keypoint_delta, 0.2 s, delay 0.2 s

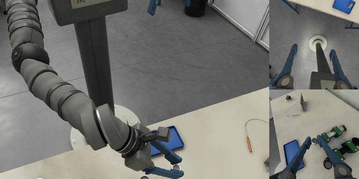R 106 592 287, 71 71 -1, -2 0 -100, 22. L 116 387 761, 0 100 0, -89 0 -45, 124. Camera 698, 0 72 69, 100 0 0

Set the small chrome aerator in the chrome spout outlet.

R507504532499500427474500448 L500500500
